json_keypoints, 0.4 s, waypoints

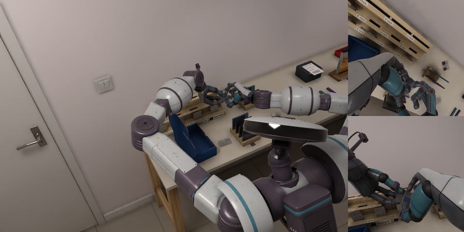R 798 -184 185, 49 52 -70, 86 -40 30, 25, tips 25 27 134, 25 88 136, 9 56 80. L 806 -155 200, -24 -86 -44, -34 -35 87, 12, tips 21 -40 153, 30 -73 155, 5 -72 155. Base. Camera -408 534 1361, 70 -23 -67, -41 -91 -11
{"right": {"points": [739.9, -246.4, 268.7, 778.9, -174.6, 178.1, 817.9, -192.6, 191.8], "thumb": [24.6, 26.6, 133.7], "index": [24.9, 88.3, 136.1], "middle": [9.0, 55.8, 79.8]}, "left": {"points": [834.5, -51.6, 253.6, 800.6, -161.1, 214.3, 811.7, -149.7, 186.2], "thumb": [21.3, -39.5, 153.0], "index": [29.6, -72.7, 154.7], "middle": [5.3, -71.8, 154.5]}, "base": [0.0, 0.0, 0.000]}

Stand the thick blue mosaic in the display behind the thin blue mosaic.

{"right": {"points": [739.8, -246.4, 268.9, 785.5, -177.6, 180.6, 811.2, -189.5, 189.6], "thumb": [25.2, 32.6, 131.6], "index": [26.0, 80.4, 133.7], "middle": [9.0, 55.8, 79.7]}, "left": {"points": [834.7, -51.4, 253.5, 802.2, -159.0, 210.1, 810.0, -151.2, 190.7], "thumb": [21.4, -44.6, 153.0], "index": [29.6, -65.7, 154.8], "middle": [5.8, -68.1, 154.7]}, "base": [0.2, 0.1, 0.000]}
